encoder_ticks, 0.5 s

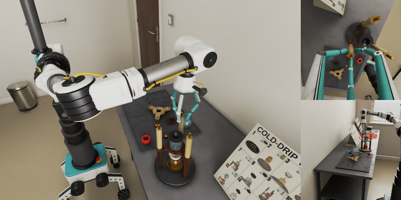R joints 133 71 -121 80 -79 98 20, 518 -490 1010, -3 1 -100, -97 24 3, 26, tips 0 -19 199, 17 10 199, -17 10 199. Torso joints 287. Base. Camera 230 -982 1497, 25 78 -57, 94 -34 -5
3565,2857,666,2954,1148,3167,2276,26,0,-19,199,17,10,199,-17,10,199,287,0,0,2048

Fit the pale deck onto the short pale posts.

3620,2816,670,2920,1176,3231,2288,82,0,-49,200,43,25,199,-43,25,200,288,0,0,2048
